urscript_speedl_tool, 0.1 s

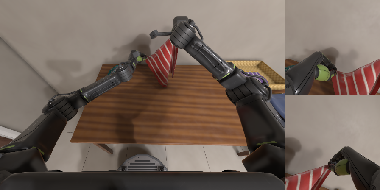R 171 229 572, 21 75 63, 11 -65 75, 0, tips 15 41 125, 22 51 126, 4 50 126, -12 46 122, -28 49 109. L 13 353 569, 73 40 56, 47 29 -83, 0, tips 14 -40 125, 20 -51 126, 4 -47 126, -13 -47 122, -27 -49 109. Base. Head 0 52. Camera 1354, 0 79 61, 100 0 0

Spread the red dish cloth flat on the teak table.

speedl(in_tool([-0.008, -0.001, 0.018, 0.09, 0.26, -0.06]), a=5) # right
rq_move(255) # right
set_thumb([0.000, 0.000, 0.000]) # right
set_index([0.000, 0.000, 0.000]) # right
set_middle([0.000, 0.000, 0.000]) # right
set_ring([0.000, 0.000, 0.000]) # right
set_little([0.000, 0.000, 0.000]) # right
speedl(in_tool([0.015, -0.043, -0.042, -0.03, -0.39, 0.26]), a=5) # left
rq_move(255) # left
set_thumb([0.000, 0.000, 0.000]) # left
set_index([0.000, 0.000, 0.000]) # left
set_middle([0.000, 0.000, 0.000]) # left
set_ring([0.000, 0.000, 0.000]) # left
set_little([0.000, 0.000, 0.000]) # left
set_base([0.000, 0.000, 0.00])
set_head([0.00, 0.00])
